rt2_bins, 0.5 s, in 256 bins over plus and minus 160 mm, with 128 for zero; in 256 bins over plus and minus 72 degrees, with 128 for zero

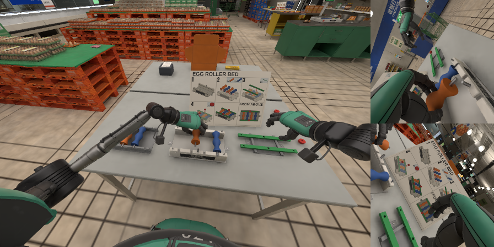R 473 -297 170, 41 -8 -91, 80 52 31, 46, tips 15 16 125, 23 77 125, 6 77 125, -10 40 66, -21 39 60. L 476 14 110, 33 -23 -91, -1 97 -25, 31, tips 16 -24 124, 24 -70 125, 6 -69 125, -10 -43 56, -22 -42 51. Base. Camera 112 11 541, 69 10 -72, 13 -99 -1

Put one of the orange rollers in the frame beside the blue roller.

0 128 128 128 128 128 128 132 128 128 128 128 128 128 128 128 128 128 128 128 128 128 128 128 99 97 128 128 128 212 128 128 128 128 128 128 128 128 128 128 128 128 128 128 128 128 128 128
